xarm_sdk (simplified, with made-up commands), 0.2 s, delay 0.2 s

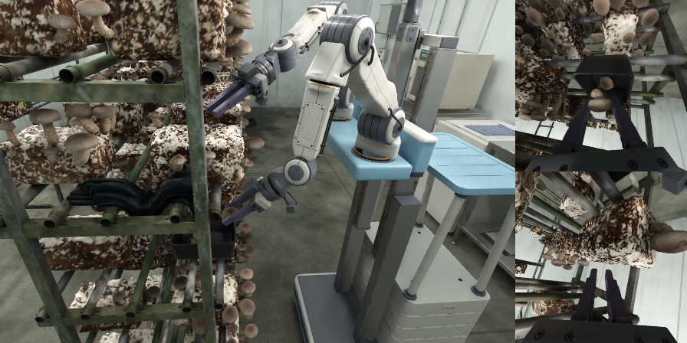R 753 322 1414, 70 58 -41, -68 72 -16, 15. L 727 327 1126, 70 -24 -68, 13 97 -21, 39. Camera 717 975 1604, -9 -88 -47, -100 8 3
right.set_servo_cartesian([753.4, 322.4, 1414.5, -159.4, 63.7, -118.0])
right.set_gripper_position(157)
left.set_servo_cartesian([727.1, 327.0, 1126.3, -162.7, 44.7, -175.1])
left.set_gripper_position(412)

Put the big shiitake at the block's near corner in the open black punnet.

right.set_servo_cartesian([753.3, 322.6, 1414.4, -159.4, 63.7, -117.9])
left.set_servo_cartesian([777.8, 316.4, 1067.3, -163.6, 44.8, -177.0])
left.set_gripper_position(353)
